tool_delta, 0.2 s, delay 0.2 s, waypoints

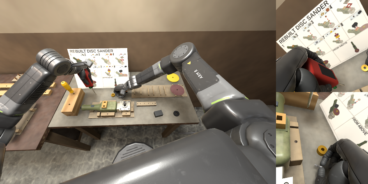R -144 629 411, -17 97 -18, -84 -5 54, 0, tips 18 35 106, 19 54 108, 7 43 69, -9 41 61, -21 40 55. L -286 409 387, 0 100 0, 11 0 -99, 36, tips 15 -20 124, 20 -71 126, 4 -71 126, -12 -69 120, -28 -67 109. Base. Head -17 53. Camera 640, 0 81 59, 100 0 0

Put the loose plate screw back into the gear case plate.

R502500494500500501500t501502499i501498498m500500500r500500500l500500500 L500500499500500500485t501463487i500520494m500509497r501508499 B500500500 E505496
